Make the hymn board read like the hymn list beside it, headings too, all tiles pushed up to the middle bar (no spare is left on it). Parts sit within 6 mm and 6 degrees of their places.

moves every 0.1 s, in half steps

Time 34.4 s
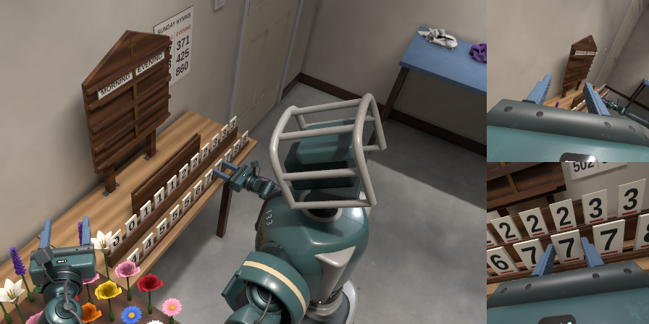C543 R512791550412502547547499588049e618770480 L432685388476504597597502524062e503701290

R500496500
R498476500
R498452500
R498426500
R495408497
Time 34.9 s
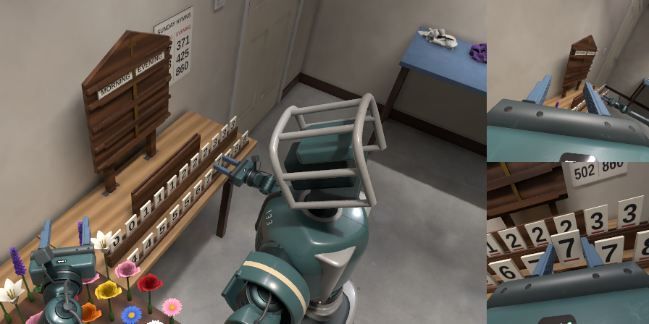C543 R512784550412502547547499588049e622768483 L432685388476504597597502524062e503701290

R479404486
R458412474
R435426463500500498500
R421438454499500496500
R416444450497498497500e429520513
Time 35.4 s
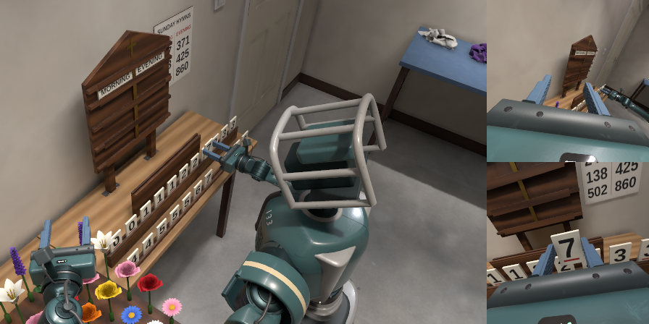C543 R499760542412503548548499588049e617767489 L432685388476504597597502524062e503701290

R416444450497498497500e419520511
R418446450497500497500
R418446450499500494500
R415444449e405498524
R416444450497498497500e400492519
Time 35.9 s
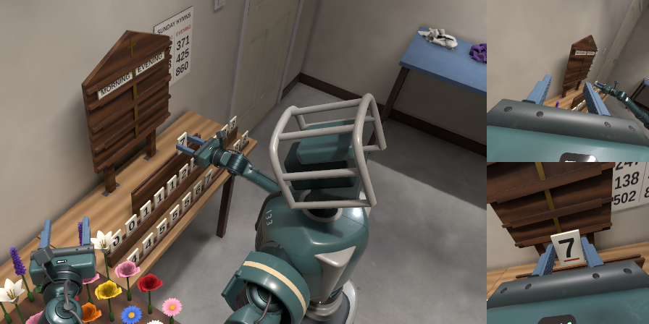C543 R476744528412507548548498588049e592771493 L432685388476504597597502524062e503701290

R416444450495500497500e392490503
R417444448497500497500e390484491
R418444450497498497500e390478485
R416446450497498495500
R416446450
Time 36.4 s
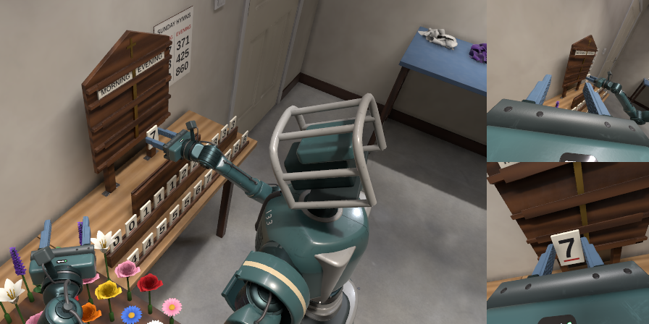C543 R453729515412512547547499588049e562766491 L432685388476504597597502524062e503701290

R418444450499500496500
R418444450497500497500e403450468
R417444448497500497500e408444462
R417446448497500497500e415436465
R420446452497498497500
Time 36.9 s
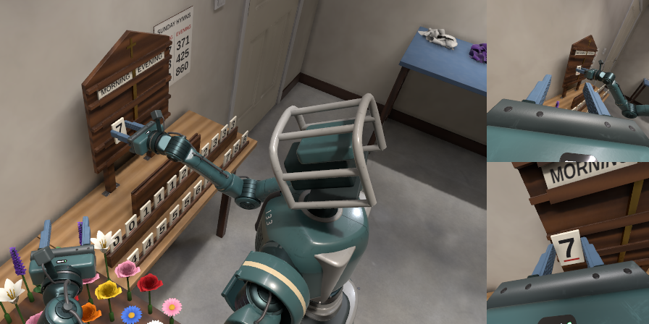C543 R430714501413516547548499588049e536751482 L432685388476504597597502524062e503701290

R432454457497498497500e438428489
R448464468e457440499
R470480484500500498500
hold
hold
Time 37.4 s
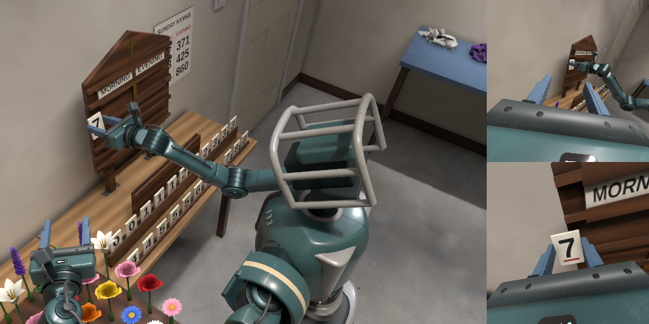C543 R418706494414518547547499588049e526739480 L432685388476504597597502524062e503700290

hold
hold
hold
R500502502
hold
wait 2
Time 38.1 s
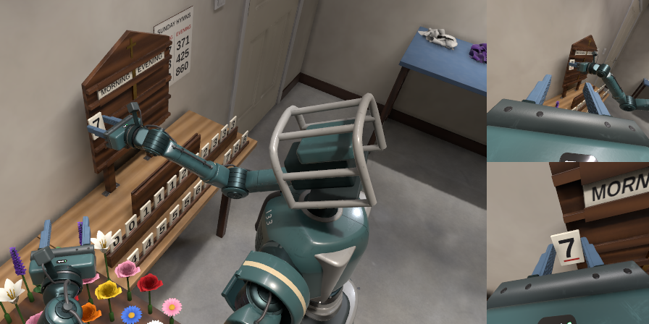C543 R418706495413518547547499588049e526739480 L432685388476504597597502524062e503700290

R489492515
R481484525
R484486520
R490492508501500504500
R491496508508500517500
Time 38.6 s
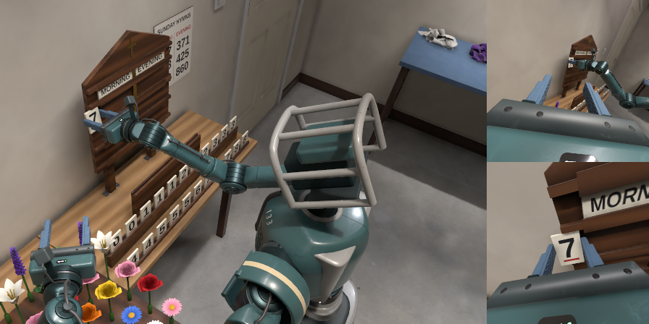C543 R415703498413517547547499588049e524735482 L432685388476504597597502524062e503700290

R492500510514500526500
R502500518512500520500
R515502530506500509500
R527502549
R536498564500500500510
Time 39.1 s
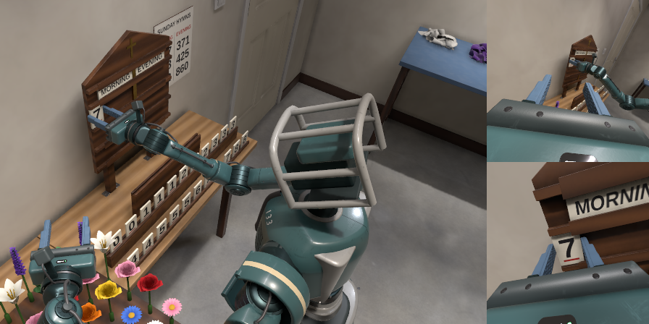C543 R417703505412501548548499588049e530741487 L432685388476504597597502524062e503700290

R540498573500500500509
R541498575e534514544
R541498575
R539498569500502500500
R532500553500514500500
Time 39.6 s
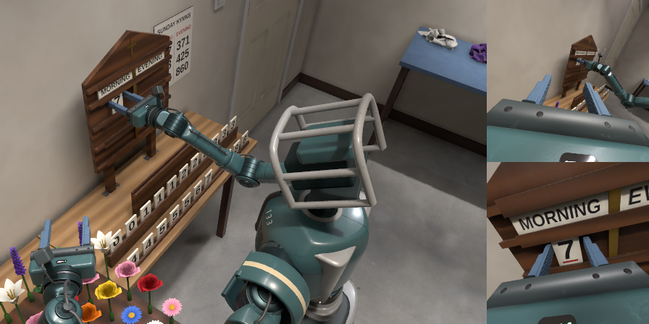C543 R428703525412502548548499588058e539744500 L432685388476504597597502524062e503700290

R524500534500526502500
R520500526502524502500
R521500530502516500500
R518500527500508500500 L500500502
R510500518
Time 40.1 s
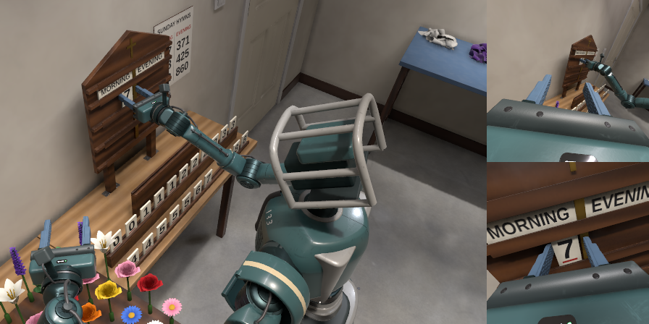C543 R434703533421500561561498579058e539745499 L432685388476504597597502524062e503700290

R504500509
hold
hold
R523506481
R539510463500502500500
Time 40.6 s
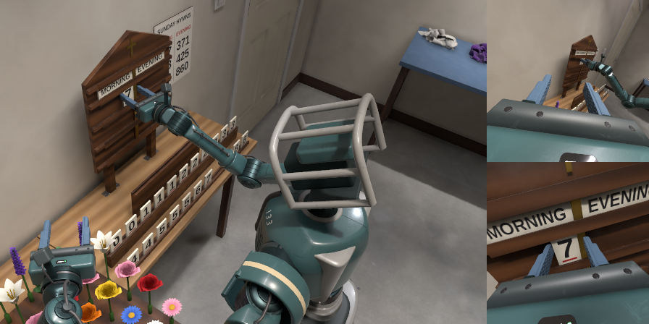C543 R436703533421500561561498579058e541746499 L432685388476504597597502524062e503700290

R526506470e518512508
R507500486e515482540
Re516466556
Re516460556
Re513456552
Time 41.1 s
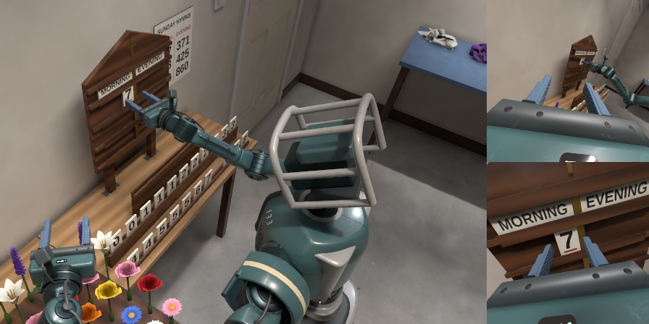C543 R440704529422500562562498578058e546742508 L432685388476504597597502524062e503700290

Re513452550
R498500500e512450545
Re511448541
R505512485500498500504e510466529
R514542450e511506506
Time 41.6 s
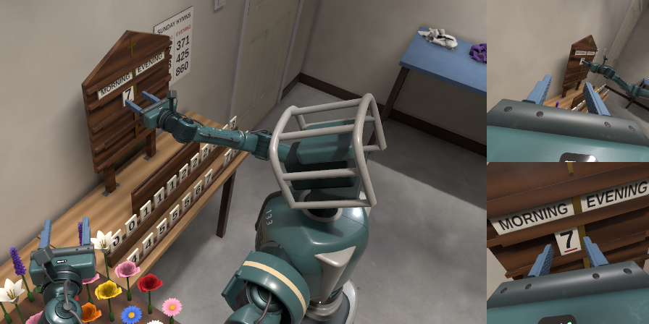C543 R440705528421500562562498579061e549731520 L432685388476504597597502524062e503701290

R521566424500496498500e511538485
R521574416500494498500e511548477
R521574416500494500500e509546476
R521574418500496500500
R521572418500496500500
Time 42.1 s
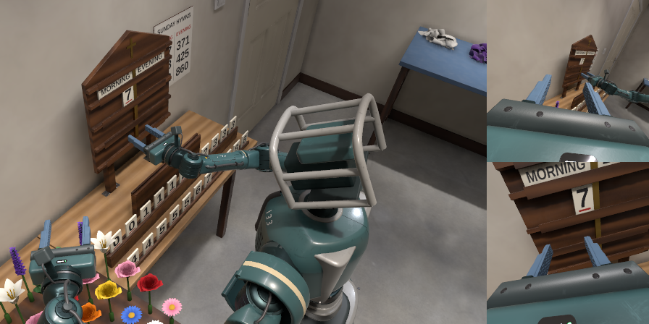C543 R446724506419501558558498581062e552742514 L432685388476504597597502524062e503701290

R521572416500494500500
R523574415500494500500
R523574417500496500500
R521574418500496500500
R521574418500496498500
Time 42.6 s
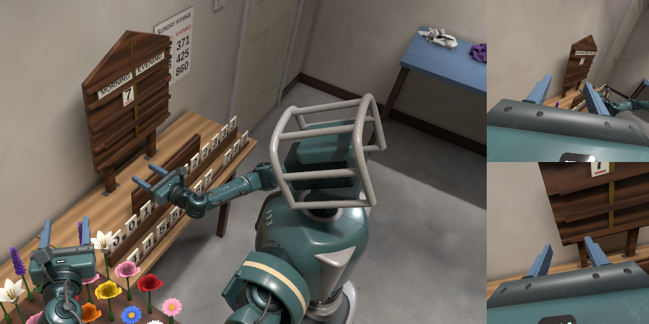C543 R452744483416500554554499584062e554754503 L432685388476504597597502524062e503701290

R521574416500494498500
R523574415498494500500
R523574417500494500500
R523574417
R521574418500496500500
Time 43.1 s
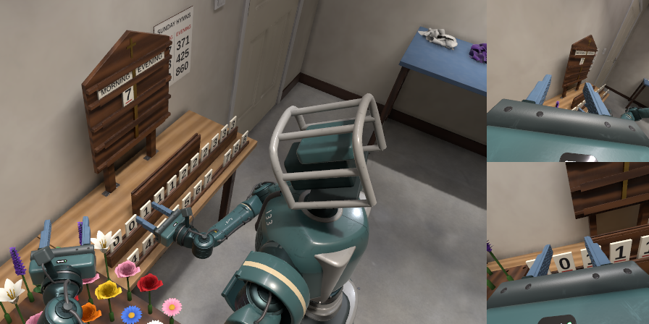C543 R459764460414501550550499586062e555763489 L432685388476504597597502524062e503701290

R517574419498494500500
R510578420
R498580423500498498500e487510427
R489576429e480502427
R486564444
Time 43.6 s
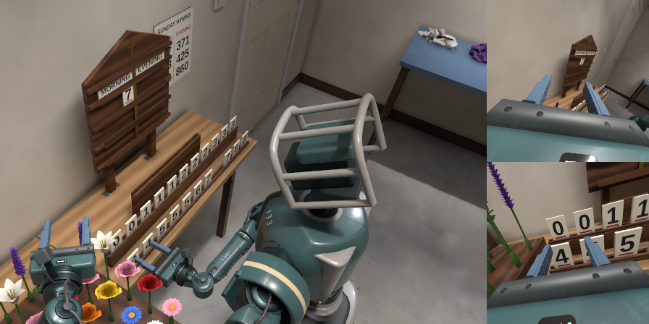C543 R460785439412500548548499588062e553767470 L432685388476504597597502524062e503701290

R488544462
R494520483
hold
hold
hold
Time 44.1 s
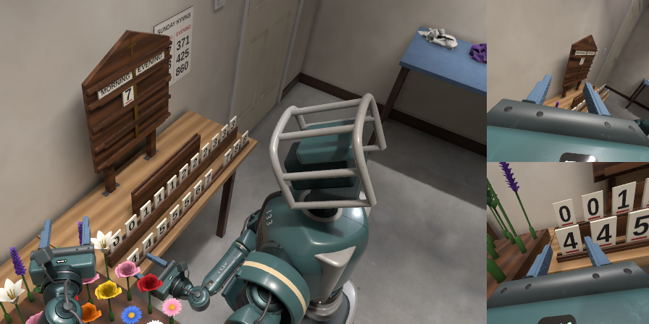C543 R458790434412501548548499588062e552767463 L432685388476504597597502524062e503701290

R483500514
R466498524500500502500
R470498521
R480498512
hold
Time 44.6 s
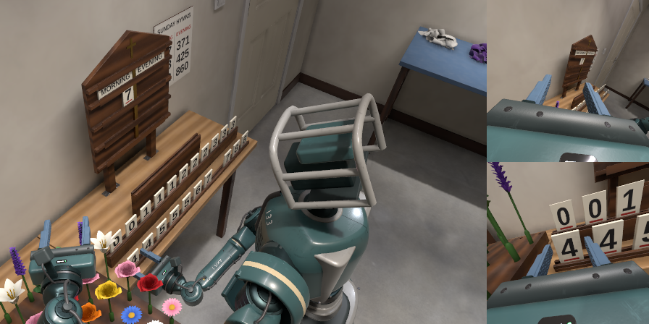C543 R453790438412500548548500588062e549765464 L432685388476504597597502524062e503701290

hold
R500500500
R500500500502500500481
hold
hold
